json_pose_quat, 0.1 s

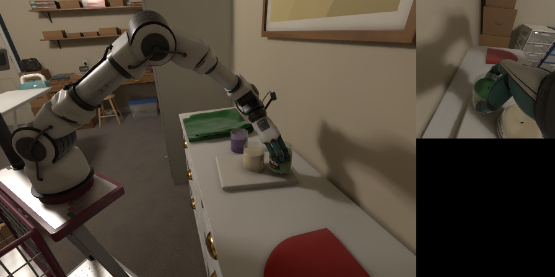R 734 -663 104, 25 -40 -88, -84 -54 0, 67, tips 15 9 124, 21 90 126, 3 92 125, -13 88 122. Camera 74 -806 497, 73 50 -46, 54 -84 -5
{"arm": {"position": [0.734, -0.663, 0.104], "rotation": [0.119, 0.850, -0.467, 0.212], "gripper": 0.067, "thumb": [0.015, 0.009, 0.124], "index": [0.021, 0.090, 0.126], "middle": [0.003, 0.092, 0.125], "ring": [-0.013, 0.088, 0.122]}}

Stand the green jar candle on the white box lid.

{"arm": {"position": [0.735, -0.663, 0.092], "gripper": 0.053, "thumb": [0.015, 0.034, 0.121], "index": [0.020, 0.082, 0.126], "middle": [0.004, 0.079, 0.124], "ring": [-0.012, 0.085, 0.122]}}
